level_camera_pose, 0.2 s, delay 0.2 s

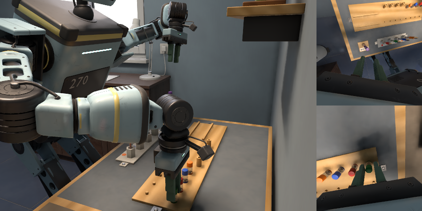R 29 387 525, 0 100 0, -40 0 -91, 26. L 62 132 1097, -10 97 -23, -72 -23 -66, 26. Base. Camera 414, -1 30 96, 100 2 0
R507597381500600500460500409026 L516533524490597477428477434026 B500500500

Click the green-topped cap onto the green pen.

R507597381500600500460500409002
